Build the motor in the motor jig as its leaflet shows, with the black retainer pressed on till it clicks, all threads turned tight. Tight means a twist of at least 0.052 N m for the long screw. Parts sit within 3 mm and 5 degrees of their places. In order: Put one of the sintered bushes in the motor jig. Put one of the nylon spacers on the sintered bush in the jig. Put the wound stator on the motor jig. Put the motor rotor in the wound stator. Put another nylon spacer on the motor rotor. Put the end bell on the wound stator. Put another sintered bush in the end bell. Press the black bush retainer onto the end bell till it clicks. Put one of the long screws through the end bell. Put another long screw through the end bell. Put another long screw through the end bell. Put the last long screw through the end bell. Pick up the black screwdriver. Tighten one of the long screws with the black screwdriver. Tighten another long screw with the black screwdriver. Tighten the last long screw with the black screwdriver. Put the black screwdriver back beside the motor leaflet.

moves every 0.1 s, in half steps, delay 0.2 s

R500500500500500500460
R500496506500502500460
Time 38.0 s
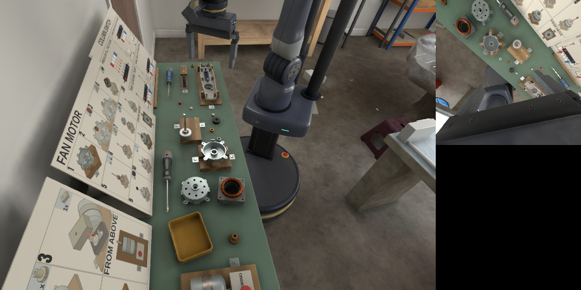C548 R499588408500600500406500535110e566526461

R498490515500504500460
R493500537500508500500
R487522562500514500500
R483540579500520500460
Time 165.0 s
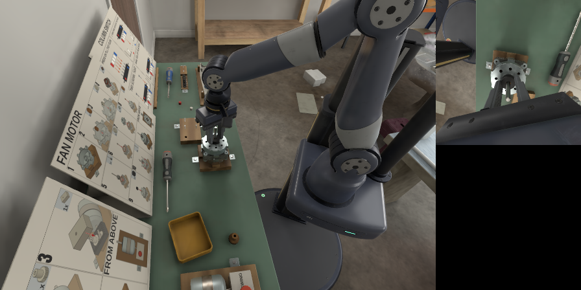C548 R505638380500600500417500444029e572530362

hold
hold
R500500500500500500511
hold
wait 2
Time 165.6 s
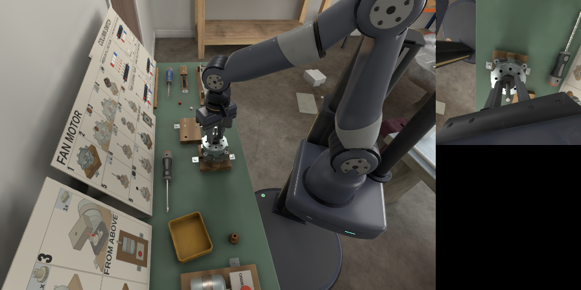C548 R504638380500600500417500444033e572530362

R501492499
R501478499
R500458500
R500438500
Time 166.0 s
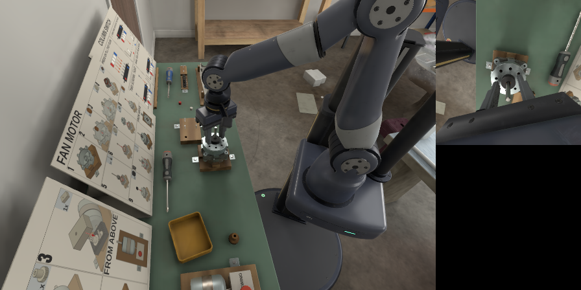C548 R505638380500600500417500444040e572530362

R498426504499500499480
R492422512
R483452529500498500500
R473510550
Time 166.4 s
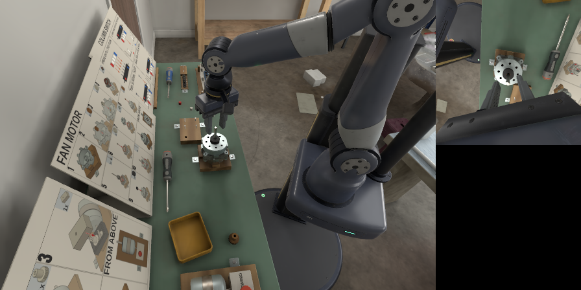C548 R504623381500600500417500444029e579528361

R464554567500496500500
R461568569500496500500
R462570568500496500500
R464570567500496500500
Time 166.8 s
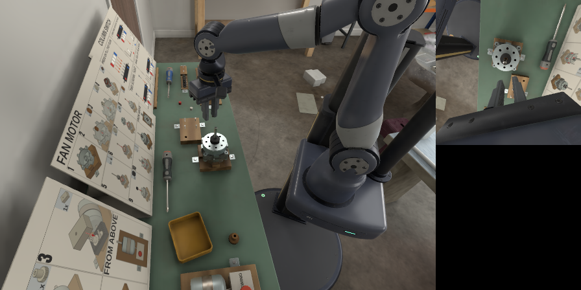C548 R499624391500600500418500442020e572530365

R467570564501496501500
R470566556
R479556539501498501500
R489542518
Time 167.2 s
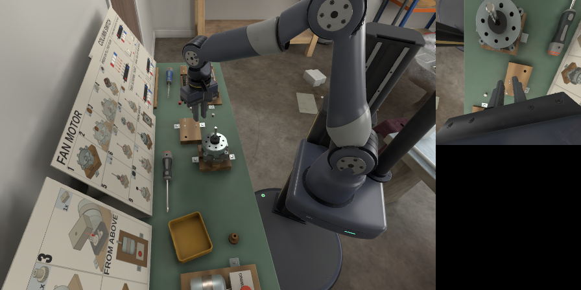C548 R491640405500600499420500440020e557538375

R497526503
R500514500
R501506499
hold
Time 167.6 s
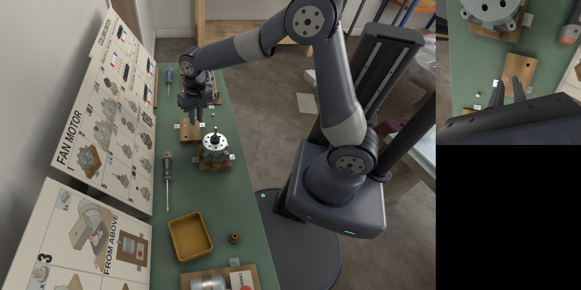C548 R488650411500600500421500439020e550543379

hold
hold
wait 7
R503506497
R507512496
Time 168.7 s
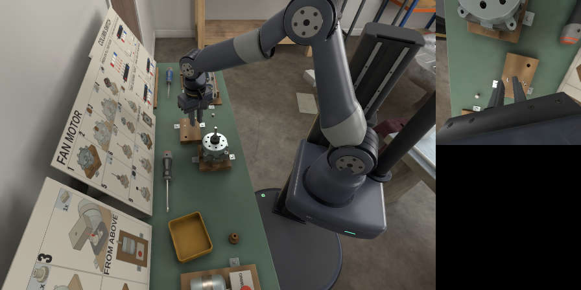C548 R488651411500600500421500439020e550543380

R507516496
R503516497
R501510499
hold
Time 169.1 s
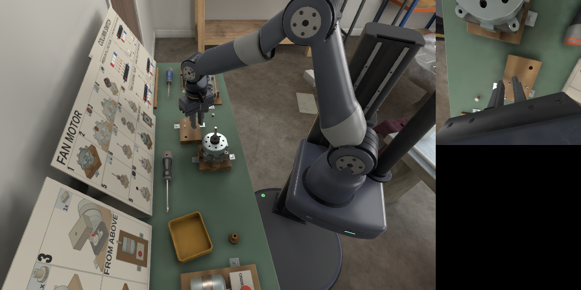C548 R489653410500600500421500439020e550543380

hold
R501498499500500500480
hold
hold
hold
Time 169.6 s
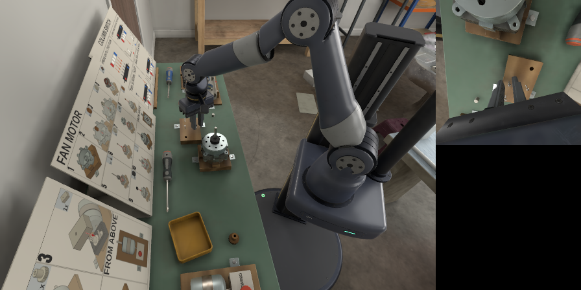C548 R489654410500600500421500439010e549544380

hold
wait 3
R500486500
R501468499
R503446497
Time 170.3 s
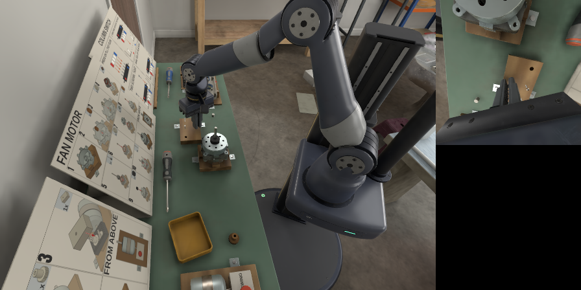C548 R489654410500600500421500439005e549544380

R503428494
R509416486501498499500
R516414477501494499500
R524418464500492500500
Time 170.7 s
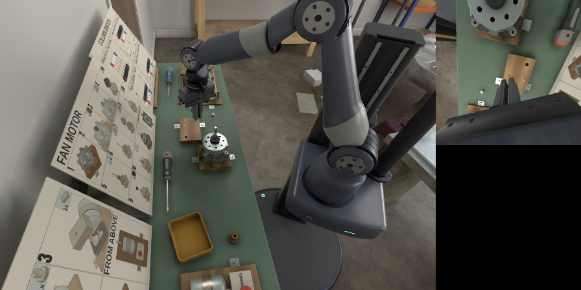C548 R489641410500600500421500439005e554540378

R533424453499492499500
R540432441499490499500
R546440432500486500500
R551450428500484500500
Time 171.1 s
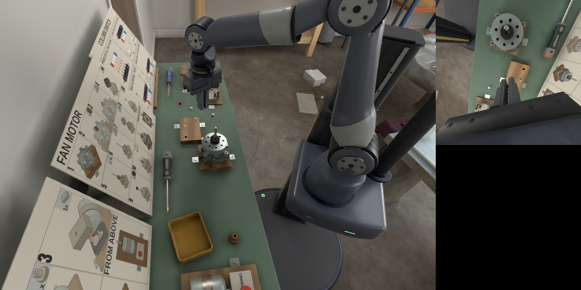C548 R496621399500600500425500434005e569531368

R552456424499484499500
R554472423499486499500
R552490424499486499500
R542522439499488499500
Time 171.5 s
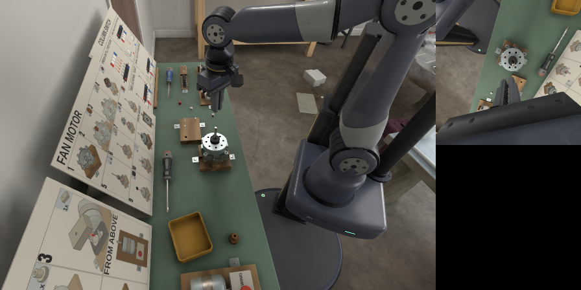C548 R506613385500600501433500426005e581528361

R530552456499490499500
R516568474
R509568486
R503554494
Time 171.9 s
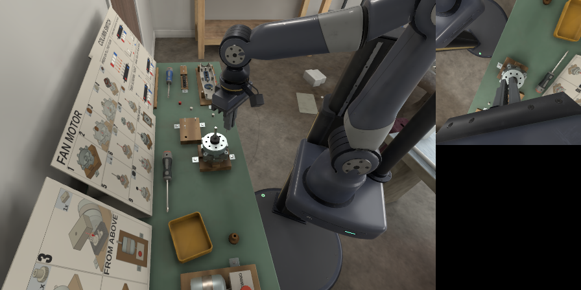C548 R514619373501600500439501421005e590526357

R501538499
R501524499
R500512500
R500506500
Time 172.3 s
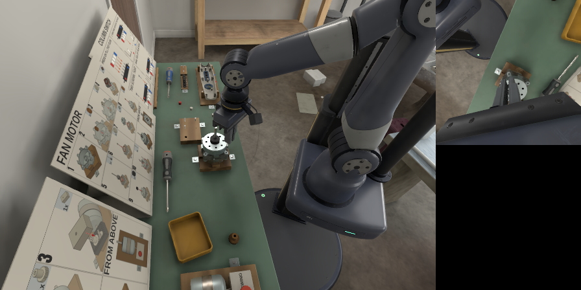C548 R515630372501600500439501421005e586527358

hold
R500502500500498500500
hold
hold
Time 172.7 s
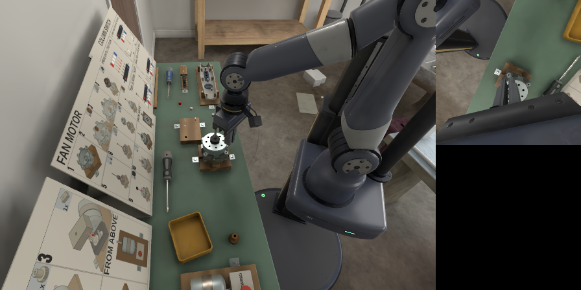C548 R515632372501600500439500421005e585527358

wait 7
R501502499
R501506499
R501510499
R500512500
R500512500
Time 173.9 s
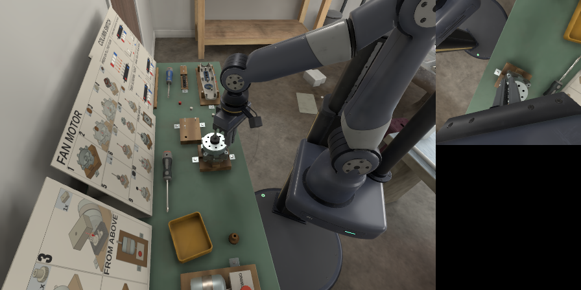C548 R515632372501600500440500420005e584527358

R500510500
R501510499
R501510499
R500510500
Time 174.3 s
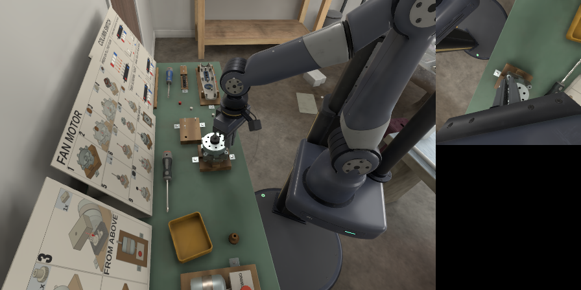C548 R515635372501600500440500420005e583527359

R500512500
R500512500
R500510500
R500510500
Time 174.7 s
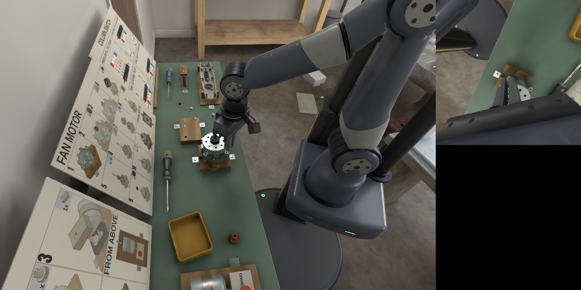C548 R515638372501600500440500420005e581528359

R500510500
R500512500
R500512500
R501510499
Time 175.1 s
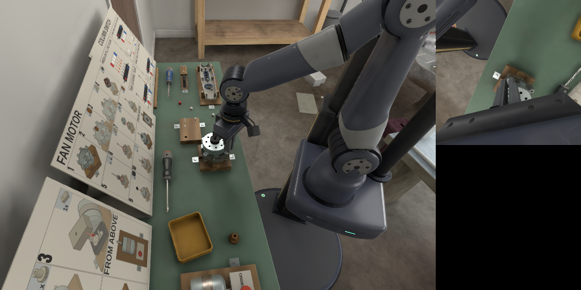C548 R515640372501600500440500420005e580528359

R501510499
R500510500
R500512500
R500510500
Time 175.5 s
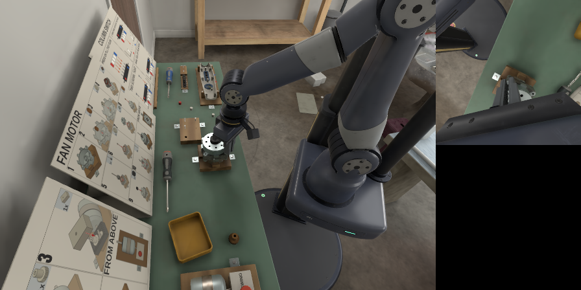C548 R515643372501600500440500420005e578528360

R501508499
R500500500
hold
hold
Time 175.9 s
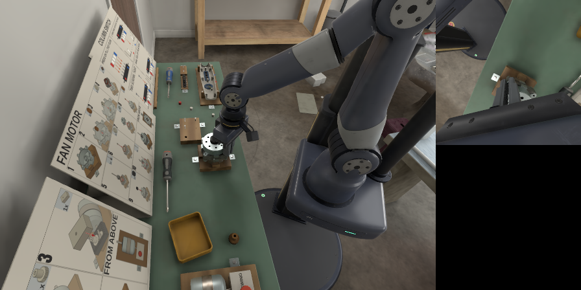C548 R515644372500600500440500420005e577529360

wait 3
R501500499500500500510
R501500499500500500508
hold
hold
R500494500
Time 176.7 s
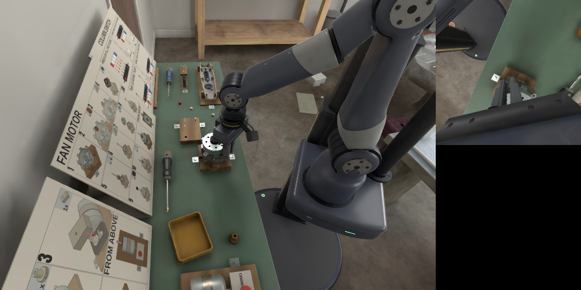C548 R515644372501600500440500420013e577529360

R500478500
R500460500
R499438501500502500500
R496420507500504500500
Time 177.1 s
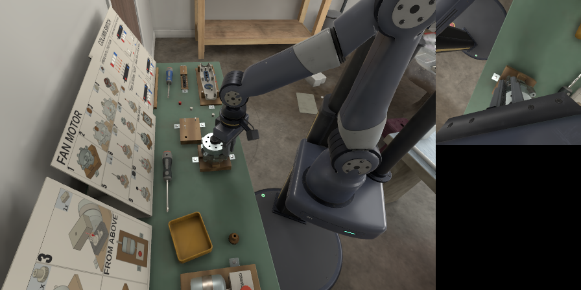C548 R515641372500600500440500420013e580528359

R489414521500510500500
R479422536500516500507
R466452554500526500500
R455484572500534500500
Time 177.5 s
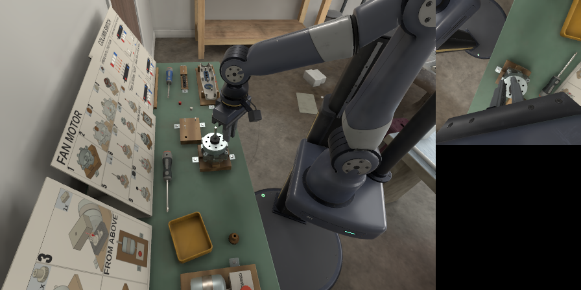C548 R514626374500600500437500423013e587527358

R452514578501536499500
R452532578501536499500
R452542578500536500500
R453546579501536501500
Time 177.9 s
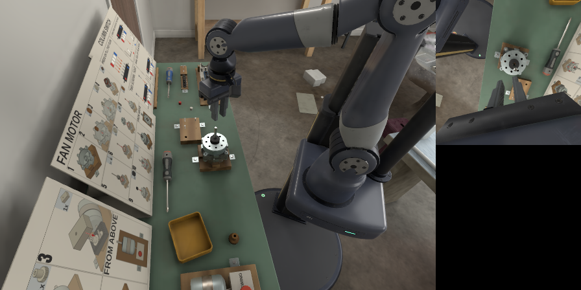C548 R504622391500600500418500442020e575529365

R452548578501536501500
R452550578501536501500
R455552572501534501500
R461556564501530501500
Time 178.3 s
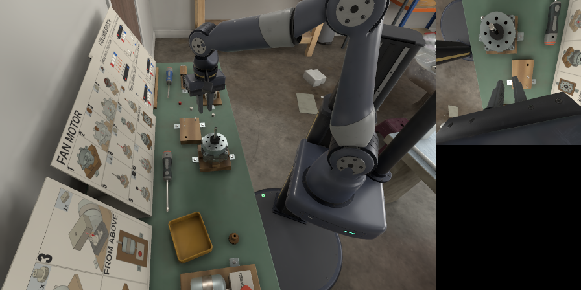C548 R494631406500600500407500464020e563535373

R473560542501520501500
R488556519501510499500
R496542507
R499526501501502501500
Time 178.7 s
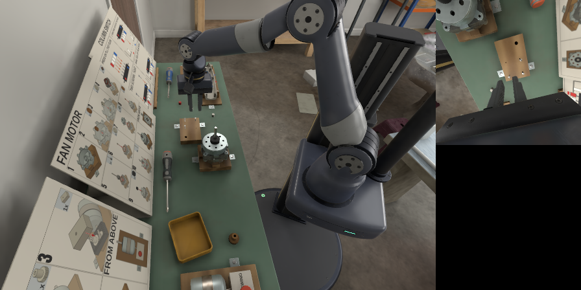C548 R486643419500600499401500485020e551543382

R501514499
R501508499
hold
hold
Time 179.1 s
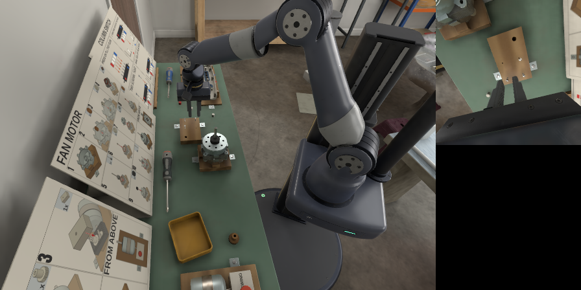C548 R486650421500600500401500487020e548546384

hold
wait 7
R504506496
R507512493
R506516495
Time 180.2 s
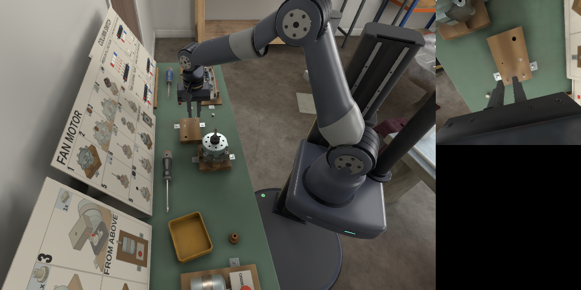C548 R486651421500600500401500487020e548546384

R503516497
R501510499
hold
hold
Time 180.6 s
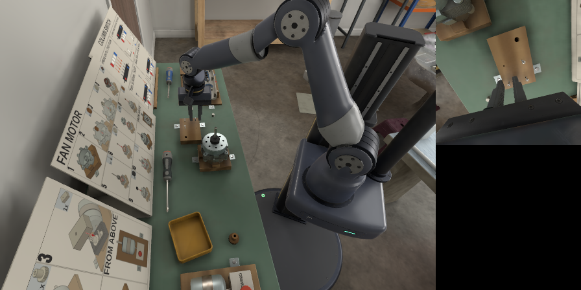C548 R486654420500600500401500487020e547547385

R501500499500500500480
hold
hold
R501498499
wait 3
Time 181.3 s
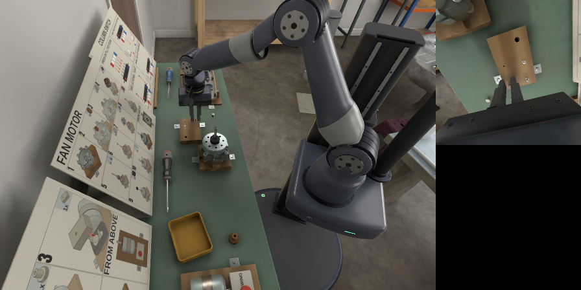C548 R487654420500600500401500487006e547547385

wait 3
R501482499
R501464499
R503440494500502500500
R503424486500506500500
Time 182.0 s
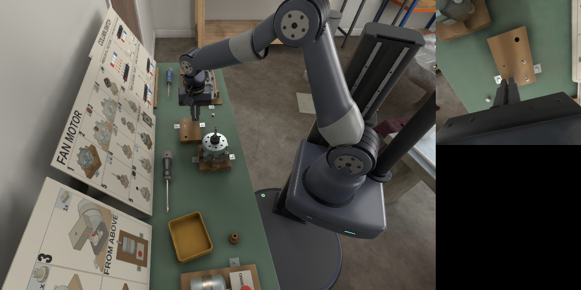C548 R487653420500600500401500487005e548546384

R507420463500514500500
R512428442500524500500
R515446428500532500500
R517464421499534499500
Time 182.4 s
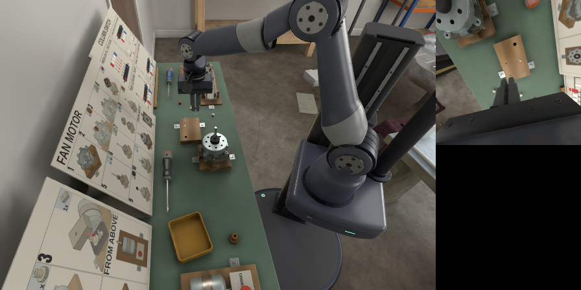C548 R488636414500600500400500495005e556539377

R518474420499534499500
R517478421500536500500
R516480420500536500500
R517480419499536499500
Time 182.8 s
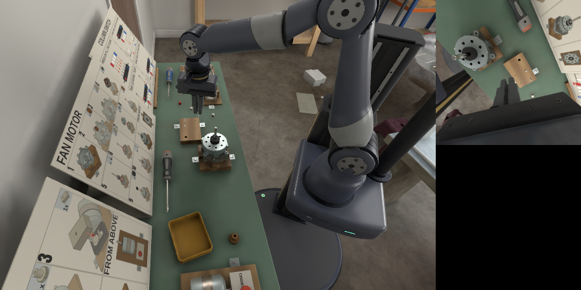C548 R491628398500600500402500521005e564533368

R517480421499534499500
R515482423499534501500
R515502428499532501500
R513524441499526499500
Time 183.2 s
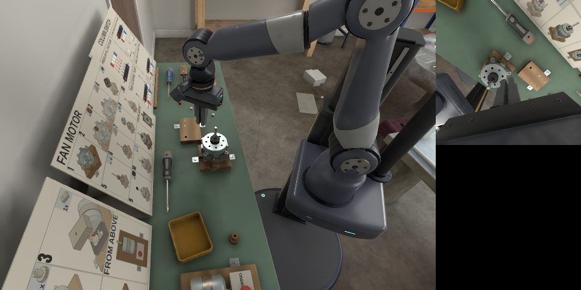C548 R494624382500600501410500543005e569531363

R507532466499516499500
R502532487
R500524497
R500512500
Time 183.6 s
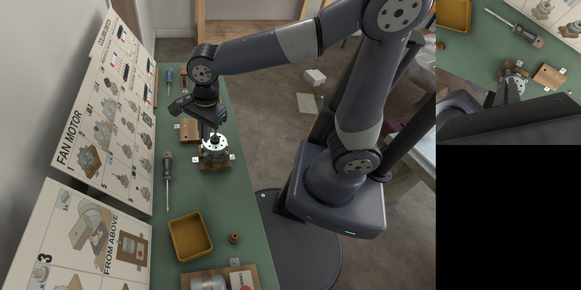C548 R497628370500600500420500560005e571530359

R501506499
R500504500
R500502500
hold
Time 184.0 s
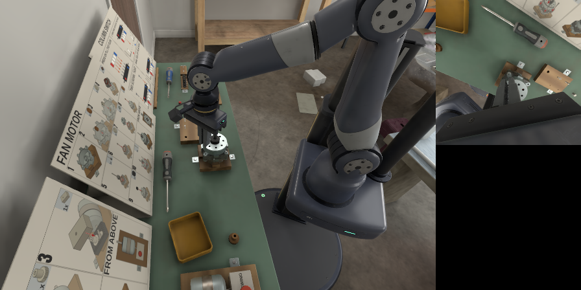C548 R497631369500600500420500560005e570530360

hold
R500500500
hold
hold
hold
R501500499
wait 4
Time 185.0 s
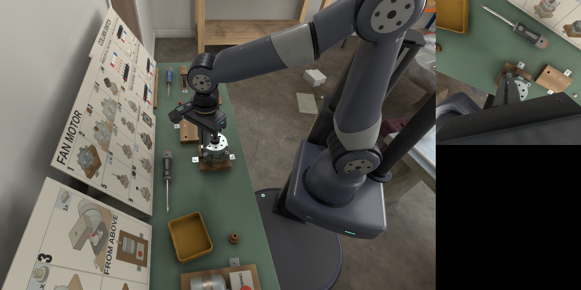C548 R497632369500600500420500560005e570531360

R500502500
R500506500
R501510499
R501510499
R501510499
R500510500
